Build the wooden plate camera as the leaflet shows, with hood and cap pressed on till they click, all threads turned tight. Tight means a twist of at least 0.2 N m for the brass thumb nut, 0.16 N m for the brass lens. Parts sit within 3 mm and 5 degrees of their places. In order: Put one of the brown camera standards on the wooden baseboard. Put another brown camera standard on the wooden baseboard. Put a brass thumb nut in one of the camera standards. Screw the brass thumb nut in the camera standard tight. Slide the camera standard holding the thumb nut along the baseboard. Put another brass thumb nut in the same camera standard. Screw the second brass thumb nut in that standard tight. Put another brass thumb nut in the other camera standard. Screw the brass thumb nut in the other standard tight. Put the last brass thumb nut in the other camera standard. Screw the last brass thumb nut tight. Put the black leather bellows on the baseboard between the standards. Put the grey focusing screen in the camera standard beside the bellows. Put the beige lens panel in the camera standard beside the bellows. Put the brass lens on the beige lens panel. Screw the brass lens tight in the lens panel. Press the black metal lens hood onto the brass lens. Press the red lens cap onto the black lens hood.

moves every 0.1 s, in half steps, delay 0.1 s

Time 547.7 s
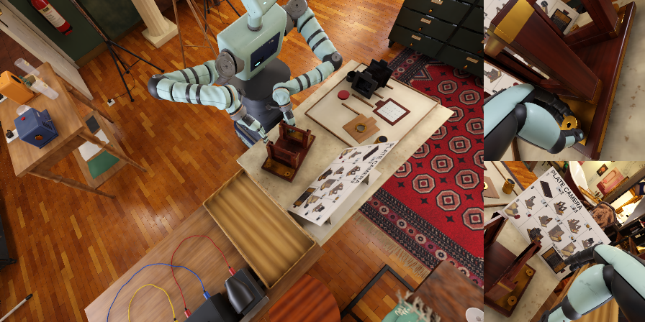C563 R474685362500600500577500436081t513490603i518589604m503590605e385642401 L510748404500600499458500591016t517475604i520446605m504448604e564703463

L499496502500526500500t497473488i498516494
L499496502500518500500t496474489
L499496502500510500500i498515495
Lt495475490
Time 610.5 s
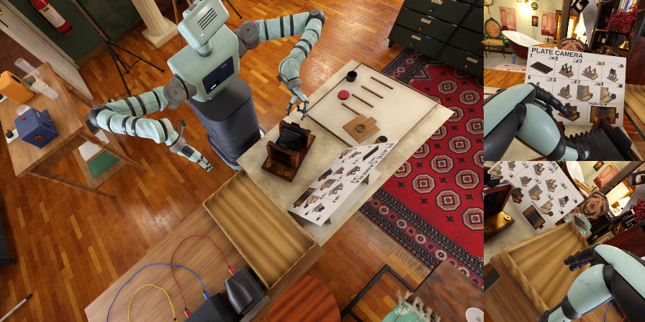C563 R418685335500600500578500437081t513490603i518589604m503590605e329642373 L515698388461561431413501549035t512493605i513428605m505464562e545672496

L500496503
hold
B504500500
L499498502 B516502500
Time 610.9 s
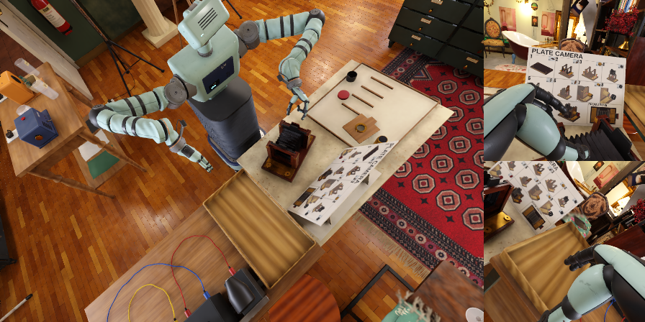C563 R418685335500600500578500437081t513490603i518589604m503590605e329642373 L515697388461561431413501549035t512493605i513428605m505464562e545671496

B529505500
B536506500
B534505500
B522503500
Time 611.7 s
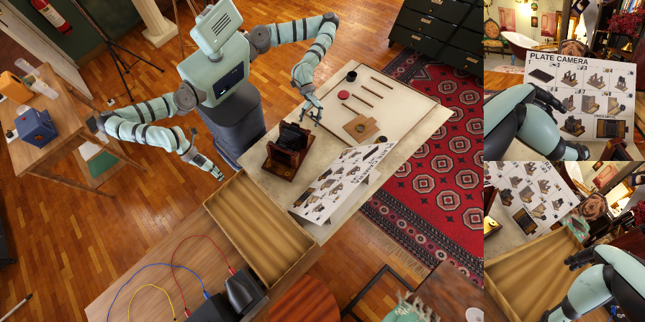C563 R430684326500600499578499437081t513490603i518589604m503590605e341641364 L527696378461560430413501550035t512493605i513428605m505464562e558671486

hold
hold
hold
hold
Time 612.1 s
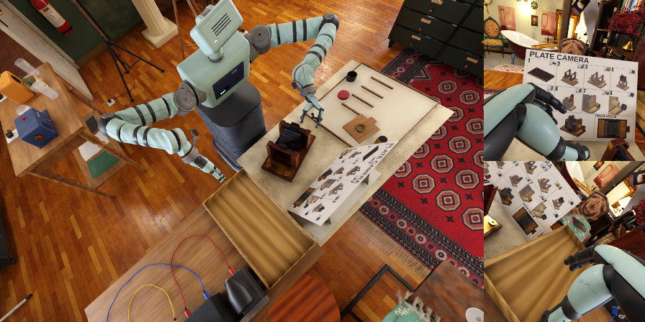C563 R431686324500600500578500437081t513490603i518589604m503590605e342642362 L528698377461561431413500550035t512493605i513428605m505464562e558672486

hold
hold
L522510507505504496500t500502500
L548522516513508492500t501497500i500505500m500500499
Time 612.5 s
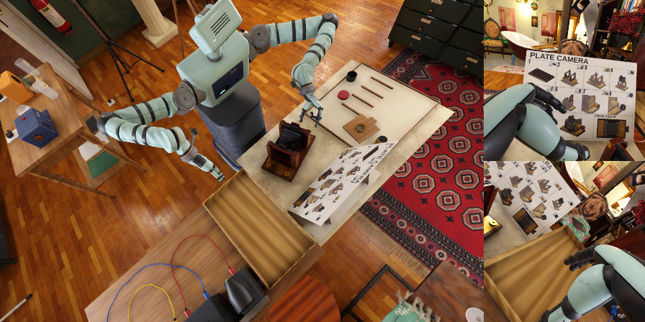C563 R430685325500600500578500437081t513490603i518589604m503590605e342642363 L527697377461560431413501550035t512493605i513428605m505464562e558671486

L568530523518512489500t500500499i499501500m500499500
L577534528520514487500t500497500i500504500m500499500
L581538528521514486500t500501500i500498500m500500501
L584540528522514484500
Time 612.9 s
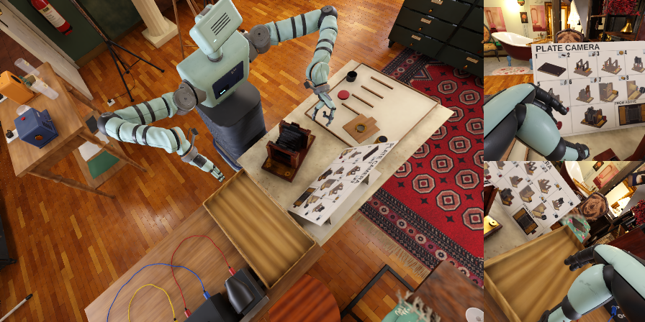C563 R431685325500600500578500437081t513490603i518589604m503590605e342642363 L543706383461573444418501558032t513492605i513431606m505463562e557668493

L585540526520514483500t500501500
L582540527522514481500
L582540527520514480500
L582540527520514480500
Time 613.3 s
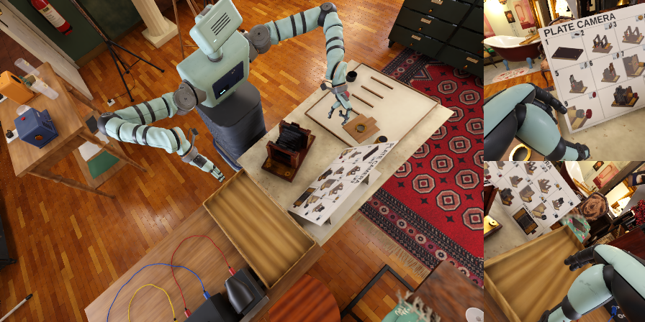C563 R431685325500600500578500437081t513490603i518589604m503590605e342642363 L562716389465585461425500566034t513493605i513429606m505463563e556666496

L581540528520514480500
L581540528518516479500
L581540528518516479500e503514480
L582542527518514479500
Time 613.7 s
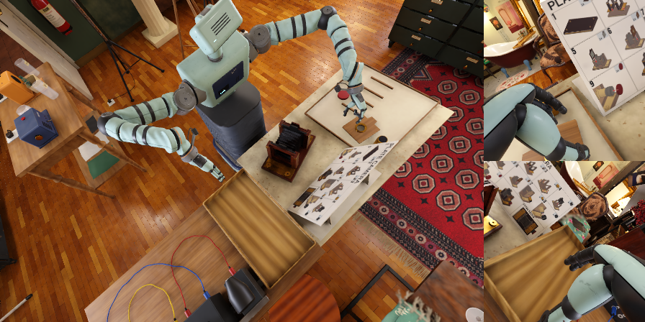C563 R431685325500600500578500437081t513490603i518589604m503590605e342642363 L581726396475594478434500575034t513493605i513429606m505463563e557669494

L582540527517514478500
L580542527515514476500
L575540526515514476500
L571536526514512478500
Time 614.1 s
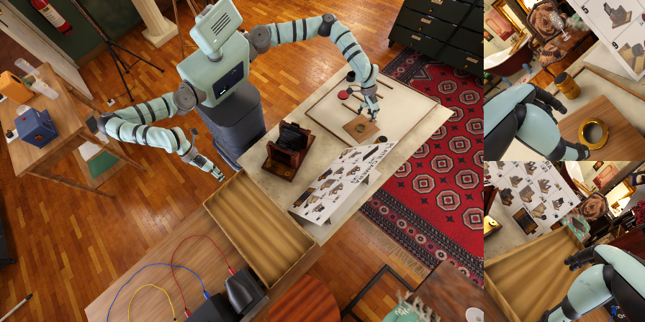C563 R431685325500600500578500437081t513490603i518589604m503590605e342642363 L599736402488599492442500582034t513493605i513429606m505463563e558674489

L557528520510510483500
L541520516508508486500
L521510508
L505502504501500496500
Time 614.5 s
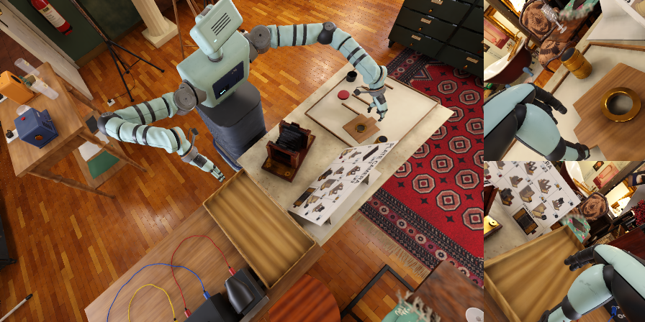C563 R431685325500600500578500437081t513490603i518589604m503590605e342642363 L611742406498600500448499585034t513493605i513429606m505463563e557680484

hold
hold
hold
hold
L498494499
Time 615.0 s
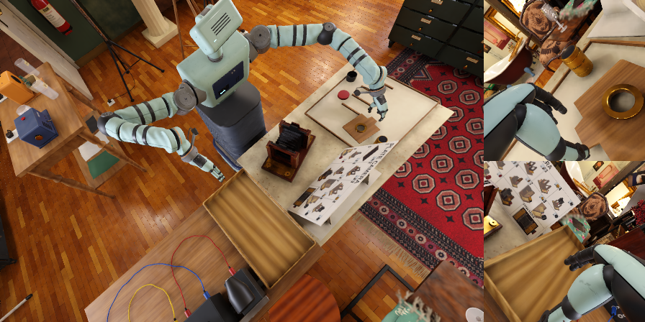C563 R431685325500600500578500437081t513490603i518589604m503590605e342642363 L612743406500600500448500586034t513493605i513429606m505463563e557680484

hold
hold
hold
L498522503
L495544504500502500500
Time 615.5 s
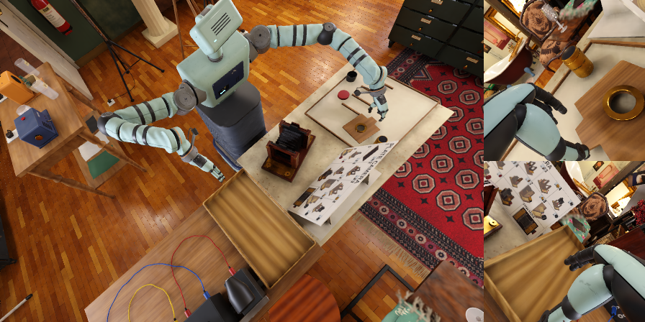C563 R431685325500600500578500437081t513490603i518589604m503590605e342642363 L612742406500600500448500586034t513493605i513429606m505463563e557680483

L496546502
L498538503
L496522502
hold
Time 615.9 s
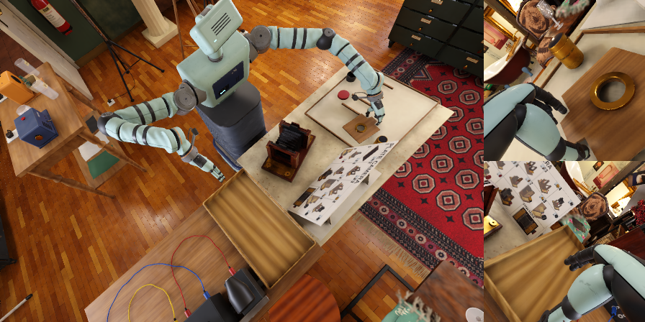C563 R431685325500600500578500437081t513490603i518589604m503590605e342642363 L611752406499600500449500586034t513493605i513429606m505463563e557686482

L499496502
hold
hold
hold
L497500500
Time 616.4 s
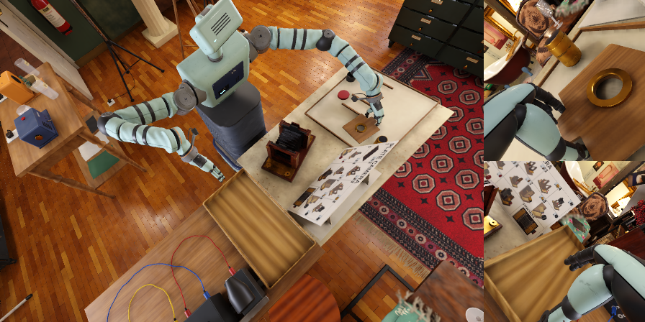C563 R431685325500600500578500437081t513490603i518589604m503590605e342642363 L611753406500600500449500586034t513493605i513429605m505463563e556687481

hold
L498502503
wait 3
L499492502498500499500t500497500i500503500m500500499
L499486502t500490499i500509499m500500498
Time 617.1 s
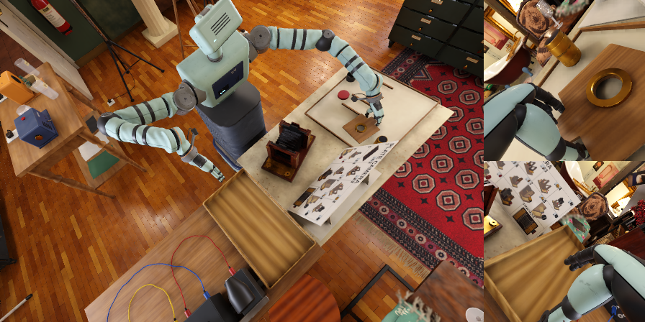C563 R430685325500600500578500437081t513490603i518589604m503590605e342642363 L611754406500600500449500586034t513493605i513429605m505463563e556687481

Lt501484498i501516498m500500497
L496492502t500502500i500498500m500500501
Li500493501
Lt500508500i500492500m500500502
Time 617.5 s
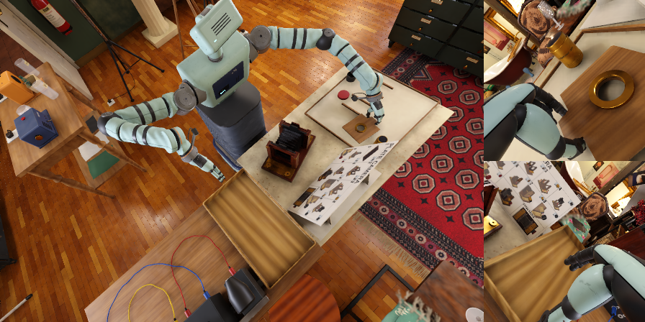C563 R431685325500600500578500437081t513490603i518589604m503590605e342642363 L611752406500600499449501586023t513485604i513436605m505463561e557686482

Lt500504500i500497500
Lt500501500
Li500501500
hold
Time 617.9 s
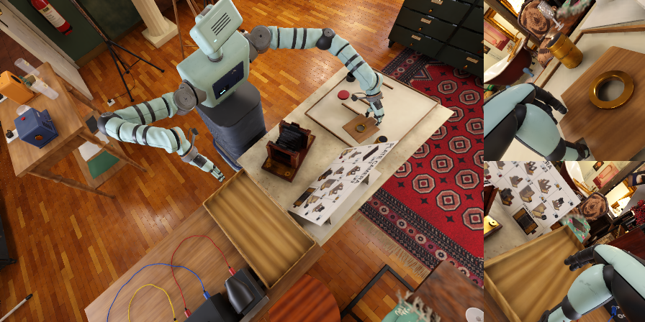C563 R431685325500600500578500437081t513490603i518589604m503590605e342642363 L611752406500600499449501586034t513492604i513429605m505463563e557686482

Lt500495500i500504500
L499494502t500495500i500505500
L499492502500498500500t500495500i500505500
Lt500496500i500505500
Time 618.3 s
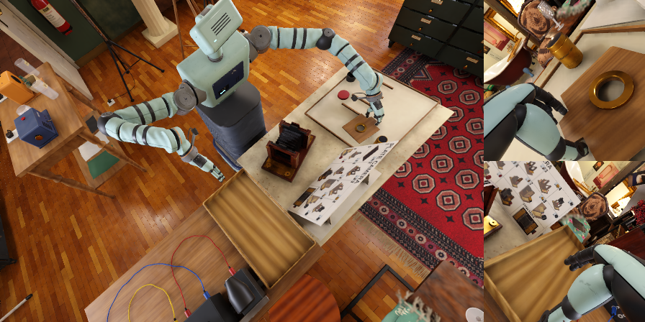C563 R431685325500600500578500437081t513490603i518589604m503590605e342642363 L611752406500600499449501586028t513489604i513432605m505463563e557686482

Lt500496500i500505500
L497496500t500496500i500505500
Lt500498500i500502500
Lt500492499i501508499m500500498
Lt501485497i502514497m500500497
Lt501484497i502516497
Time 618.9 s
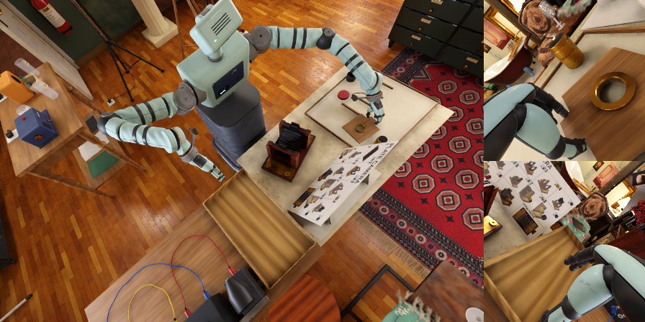C563 R431685325500600500578500437081t513490603i518589604m503590605e342642363 L611752406500600499448501586023t513485605i513437605m505463562e557686482

Lt501483496i501517496m500500497
Li501517496m500500497
hold
L499496502m500500497
hold
L497492500
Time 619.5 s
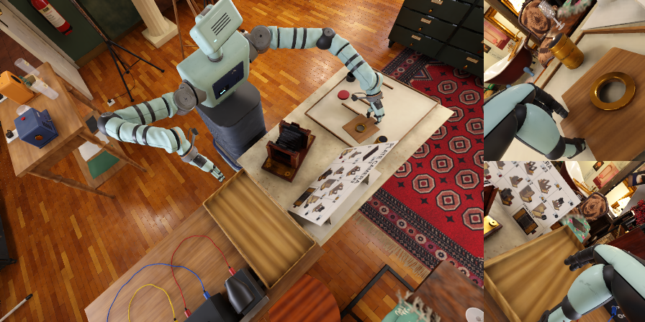C563 R431685325500600500578500437081t513490603i518589604m503590605e342642363 L611752406500600499448501586021t513484604i512437605m505463557e557686482

L496480499501500498500m500500498
L493464500502500497500
L488450496504500498500
L482438491504500498500m500499498
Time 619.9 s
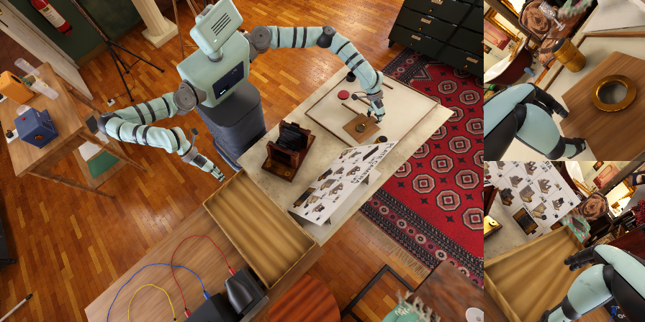C563 R431685325500600500578500437081t513490603i518589604m503590605e342642363 L611748406502600500448501586022t513484604i512437605m505463554e557683483

L474428488504500495500
L465426484504500495500t501486497i502513497
L458430479504500495500t500493499i501506499
L460442480504500495500t499508504i499493504m500501510
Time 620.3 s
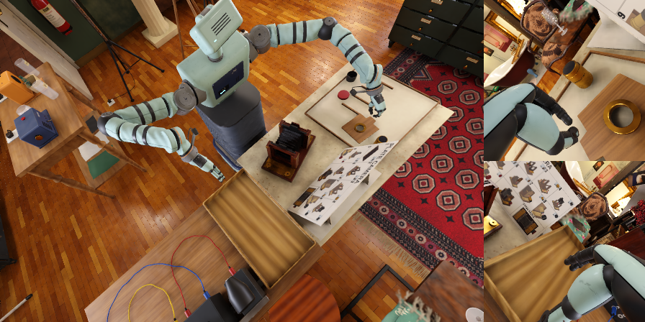C563 R431685325500600500578500437081t513490603i518589604m503590605e342642363 L606734403505600503448500586000t514469601i514454602m505462552e558674485

L477470488t499506504i499494504
L494490498t499503503i499497503
Lt500497501i500503501
L499498502t500494500i500505500
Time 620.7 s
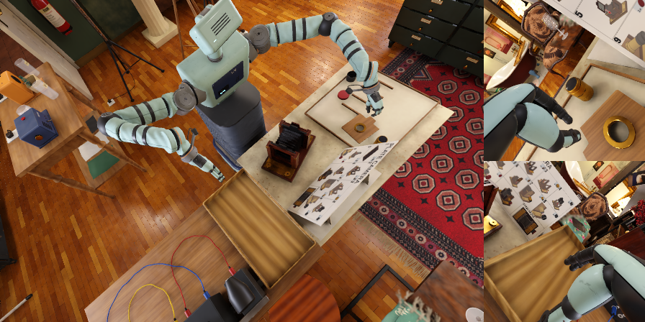C563 R431685325500600500578500437081t513490603i518589604m503590605e342642363 L601726400507600504448500585004t513473605i514449606m505464562e558670485

Lt500494500i501507500
L500500503t500502500i500501500
L510518510499498502500t500509500i499490500
L523540520496498505500t500515500i499484500
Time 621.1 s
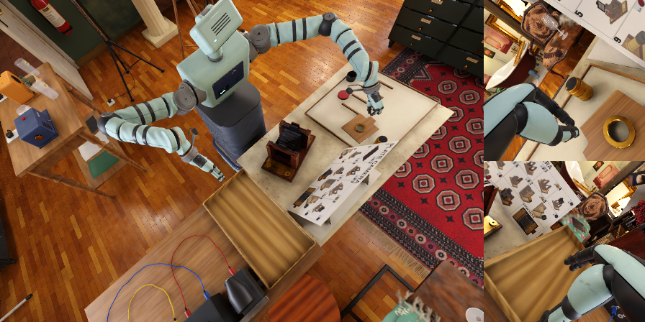C563 R431685325500600500578500437081t513490603i518589604m503590605e342642363 L601727400507600504448500586000t513468605i514455606m505463562e558671485

L532558527495498506500t500518500i499480500
L536564529495498506500t500516499i500483499
L530554527495498506500
L520538520496498505500
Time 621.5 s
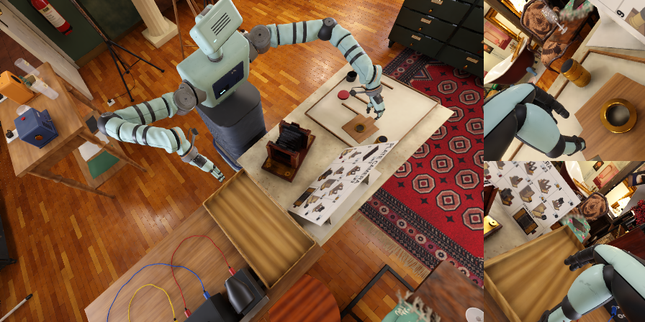C563 R431685325500600500578500437081t513490603i518589604m503590605e342642363 L607739405502600502447500585024t513486605i513435606m505463562e558677486

L509518512t500502500
L502504504
hold
hold
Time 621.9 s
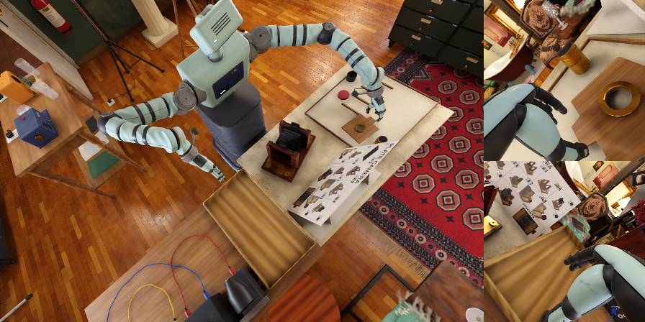C563 R431685325500600500578500437081t513490603i518589604m503590605e342642363 L610745407500600500446500584032t513491604i513430605m505463562e557681485

L497512500498498499500
L497526500
L497530500498500499500
L497528500497500498500
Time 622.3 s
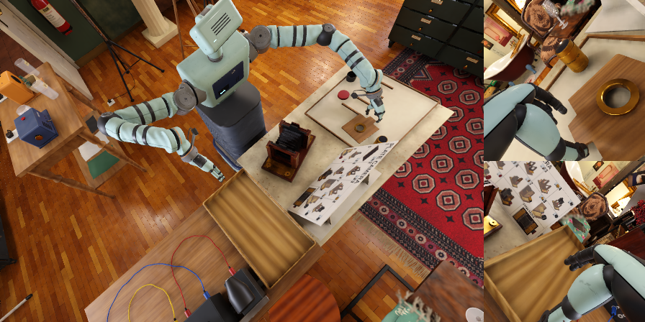C563 R431685325500600500578500437081t513490603i518589604m503590605e342642363 L610748407500600500446500584032t513491604i513430605m505463562e557683485

L497516500
hold
hold
hold
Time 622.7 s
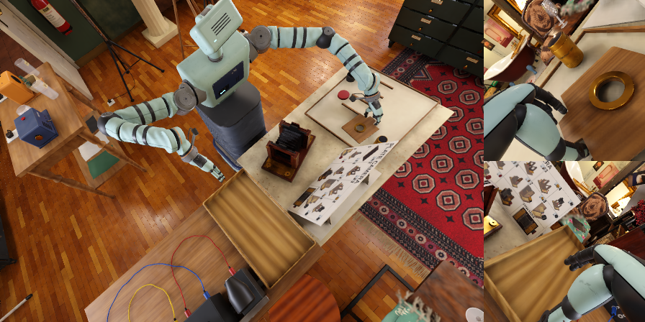C563 R431685325500600500578500437081t513490603i518589604m503590605e342642363 L610752407501600498446502584032t513491604i513430605m505463562e557686484

hold
L498498503t500496500i500504500
Lt500494500i500506500
L499498502502500501500
L499496502t500496500i500505500
Lt500496500i500504500
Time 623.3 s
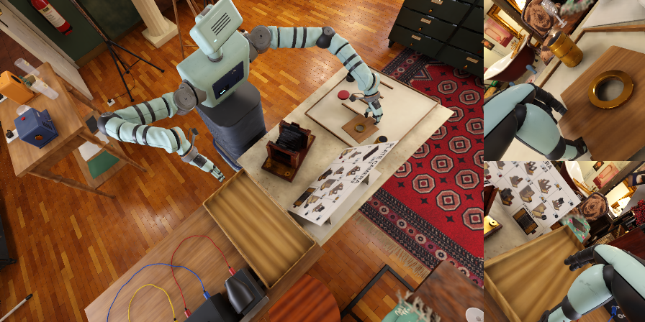C563 R431685325500600500578500437081t513490603i518589604m503590605e342642363 L610753407501600499446501584025t513487604i513434605m505463562e557686484

Lt500501500i499500500
Lt500495499i500505499m500500499
Lt501488498i501512498m500500497
Lt501484497i502516497
Lm500500497
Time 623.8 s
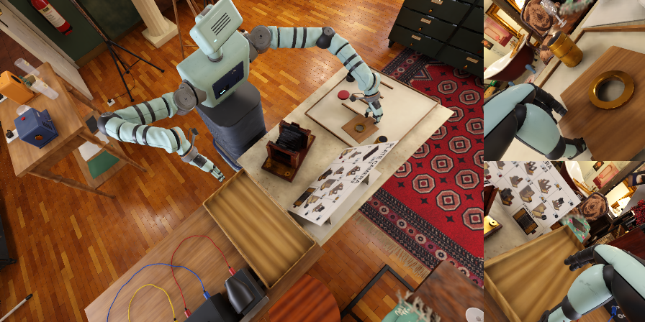C563 R431685325500600500578500437081t513490603i518589604m503590605e342642363 L610752407500600499446501584022t513485604i513437605m505463561e557686484

Lt501483497i502516497m500500497
hold
Lm500500497
hold
L497494500
L496484499501500498500m500500498
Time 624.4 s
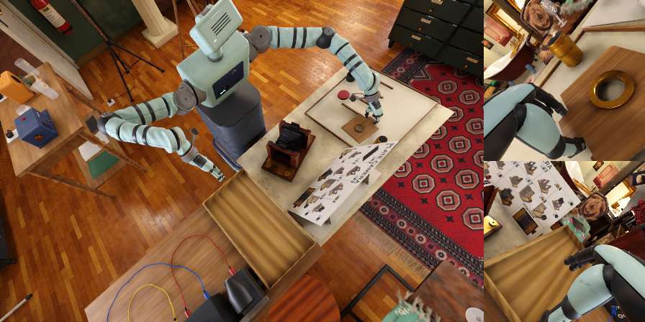C563 R431685325500600500578500437081t513490603i518589604m503590605e342642363 L610752407500600499446501584021t513484604i513437605m505463556e557686484

L494470498
L490454497504500498500
L483440492504502498500m500499498
L477432488504502495500e502458504
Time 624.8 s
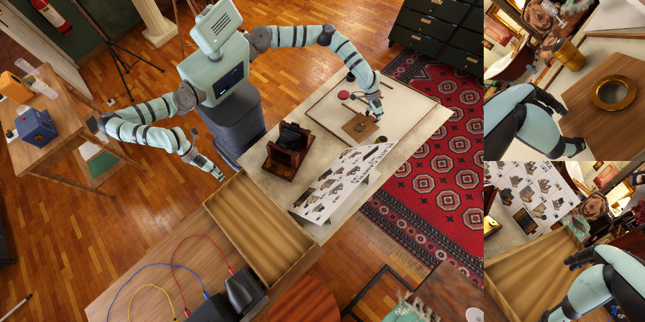C563 R431685325500600500578500437081t513490603i518589604m503590605e342642363 L609747406502600501445500584021t513484604i513437605m505463554e557682485

L469426484504500495500
L461428478504500495500
L455432474504500495500
L450438470504500495500
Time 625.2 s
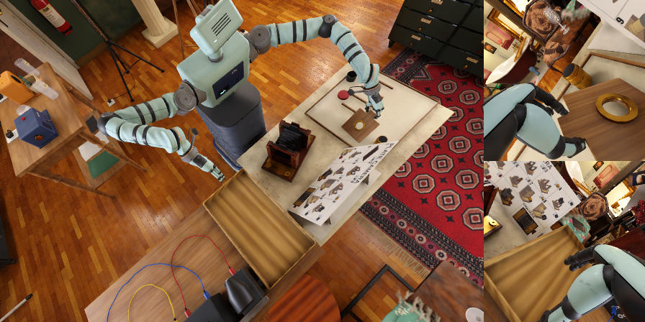C563 R431685325500600500578500437081t513490603i518589604m503590605e342642363 L603732403506600503446500584022t513484604i513437605m505462553e558673487

L446444469504500495500
L444448468502500497500
L445448466502500497500
L453450472502500497500
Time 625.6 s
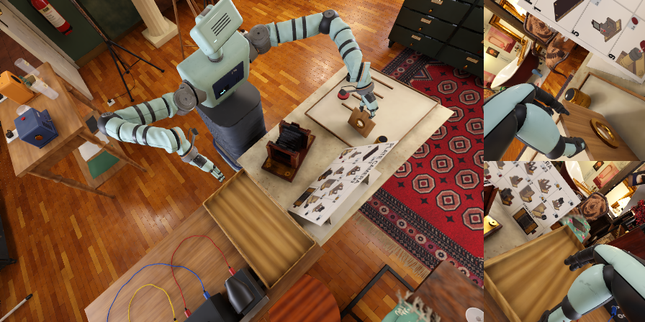C563 R431685325500600500578500437081t513490603i518589604m503590605e342642363 L592720395509599506446500584022t513484604i513437605m505462552e557667485

L464456481502500497500
L478474489
L492490497
hold
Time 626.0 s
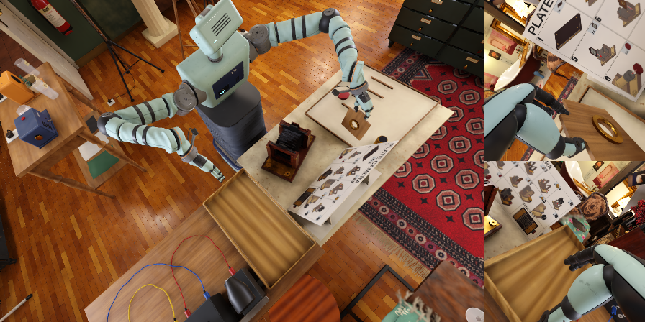C563 R430685325500600500578500437081t513490603i518589604m503590605e342642363 L584712390512599507446500584022t513484604i513437605m505462552e557663481

L500496503
hold
hold
L498496503
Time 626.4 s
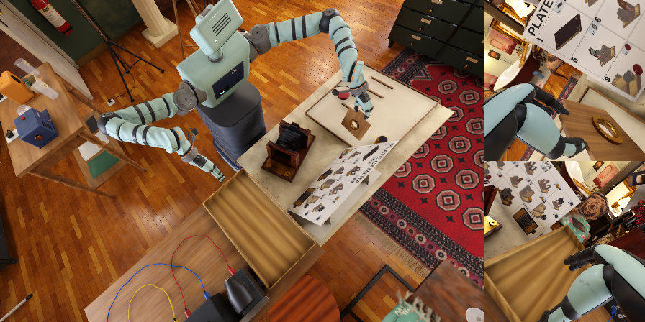C563 R431685325500600500578500437081t513490603i518589604m503590605e342642363 L584712390511599507446500584022t513484604i513437605m505462553e557663481

L499496504
hold
hold
hold
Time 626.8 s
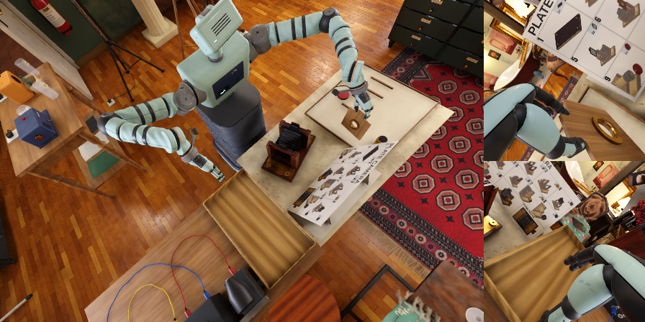C563 R431685325500600500578500437081t513490603i518589604m503590605e342642363 L584712391512599507446500584022t513484604i513437605m505462552e557663481

L499468502
L497438500
L496414502e493462492
L498398503
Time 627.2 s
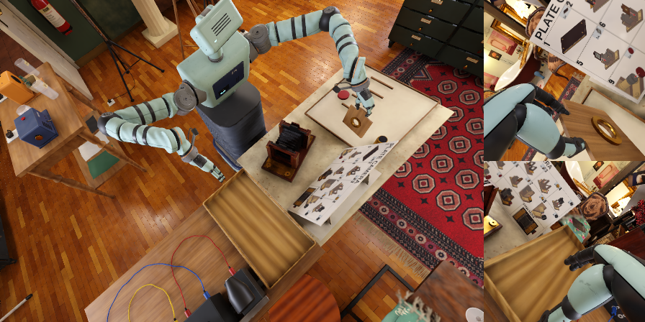C563 R431685325500600500578500437081t513490603i518589604m503590605e342642363 L584706391512599507446500584022t513484604i513437605m505462552e557661481

L499392502
L494394498
L478398493501498498500
L458408486502494497500
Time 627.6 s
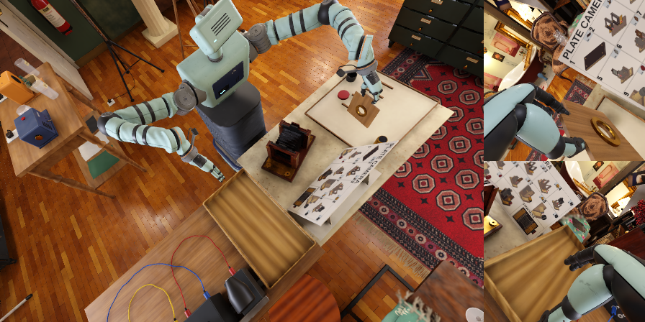C563 R431685325500600500578500437081t513490603i518589604m503590605e342642363 L584684390511599507446500584022t513484604i513437605m505462552e554652480

L432432477504490495500
L411456468504486495500
L402478467504484495500
L401492466504484495500
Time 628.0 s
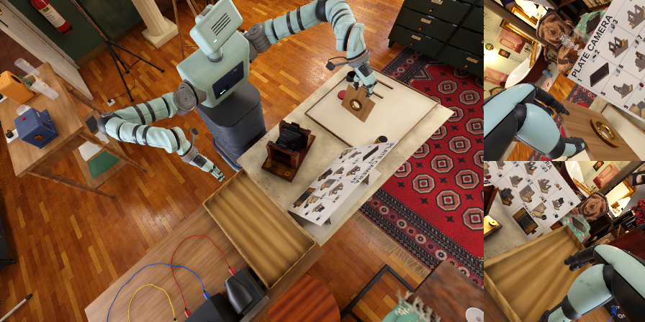C563 R431685325500600500578500437081t513490603i518589604m503590605e342642363 L570669385514599510440500580022t513484604i513437605m505462552e551643472

L399496464504486495500
L399498464504486495500e458462436
L401498466504484495500
L400496467502484497500
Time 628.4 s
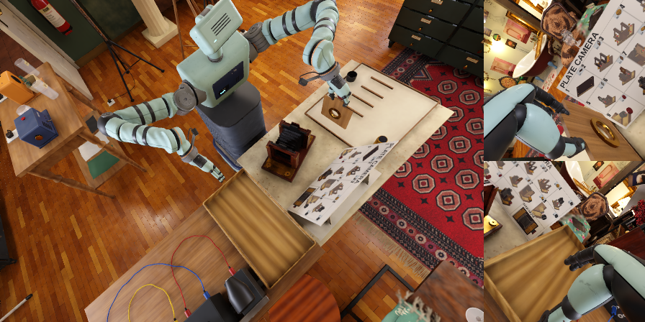C563 R431685325500600500578500437081t513490603i518589604m503590605e342642363 L551668378516598514432500573022t513484604i513437605m505462552e544636460

L398496466502486497500
L401496466504486495500
L401498466505486496500t503484496
L401498466504486498500
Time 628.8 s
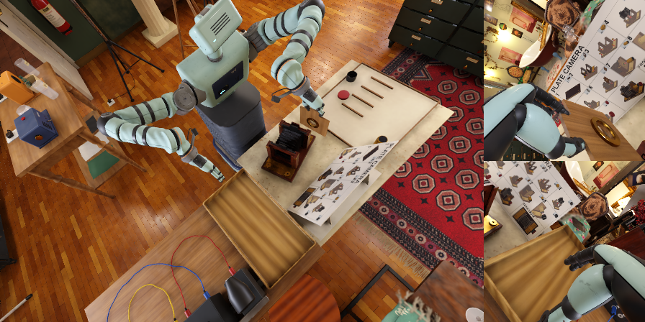C563 R430685325500600500578500437081t513490603i518589604m503590605e342642363 L527669368518597519423501564022t513484604i513437605m505462552e530628445

L402500467502486497500
L406506469504486495500
L418524473502488497500
L436542479501490498500
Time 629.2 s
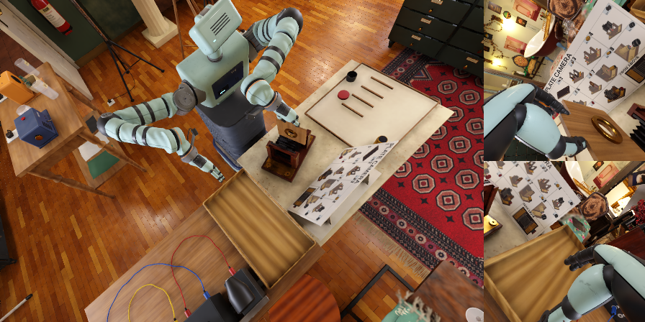C563 R430685325500600500578500437081t513490603i518589604m503590605e342642363 L505670360518595525416501554022t515484604i513437605m505462552e509624431

L464548491t500484497
L490546500
L502526504
L502506504500500500500
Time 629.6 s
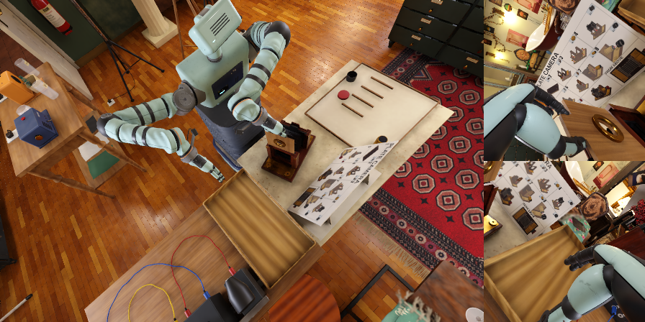C563 R430685324500600500578500437081t513490603i518589604m503590605e342642363 L496680356517595527414502551022t514484604i513437605m505462552e502629424

hold
hold
hold
L500498500
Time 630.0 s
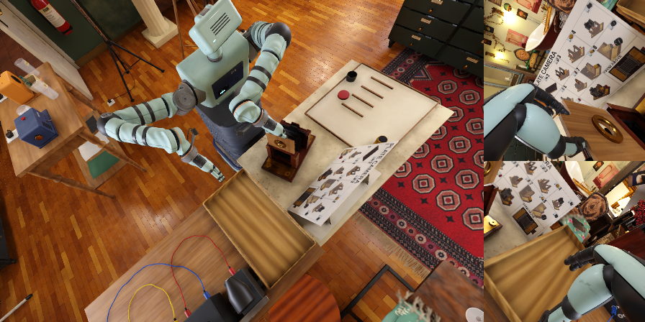C563 R430685325500600500578500437081t513490603i518589604m503590605e342642363 L496681357518595527414502550022t514484604i513437605m505462552e502629424

L498500496500502500500
L496502495500504500500
L494502495500504500500
L495502496500504500500
